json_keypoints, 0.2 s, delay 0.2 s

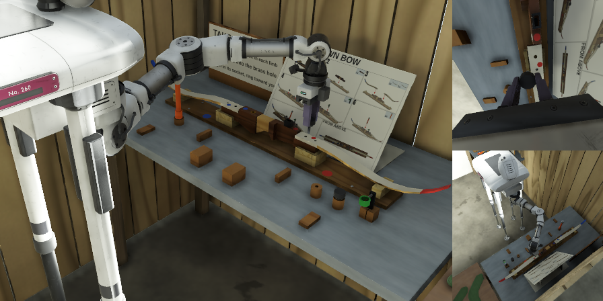R 834 -188 965, 0 0 -100, 100 7 0, 30. Base. Camera -316 -922 1682, 62 58 -53, 69 -73 1
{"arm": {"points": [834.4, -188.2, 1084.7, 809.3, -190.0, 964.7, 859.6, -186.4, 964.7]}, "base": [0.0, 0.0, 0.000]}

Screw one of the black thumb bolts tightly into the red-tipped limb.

{"arm": {"points": [858.5, -161.5, 1081.7, 849.5, -166.1, 961.7, 867.5, -157.2, 961.7]}}
